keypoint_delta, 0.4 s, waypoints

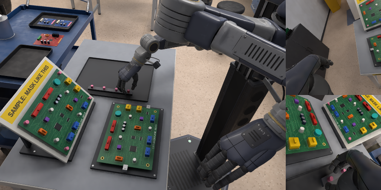R -41 712 756, 0 100 0, -85 0 -52, 29, tips 15 25 125, 24 69 125, 7 69 125, -10 40 66, -21 39 60. L 200 443 238, 0 100 0, 94 0 33, 96, tips 15 12 123, 21 -106 124, 4 -106 125, -13 -107 122, -28 -104 102. Base. Camera 751, 3 70 71, 100 -4 0

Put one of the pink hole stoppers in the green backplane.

R500486500496499498504499503t500500500i500500500r500500500l501500499 L500500500
